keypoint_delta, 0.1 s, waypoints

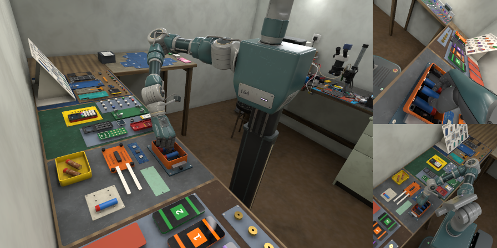R -36 554 710, -3 100 2, 54 3 -84, 6, tips 15 32 124, 16 61 125, 7 45 63, -10 43 56, -22 42 50. Base. Camera 591, 4 52 85, 100 -8 0

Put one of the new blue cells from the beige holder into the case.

R503499502504501496497501505t501511497i502490497m500500500r500500500l500500500 B500500501
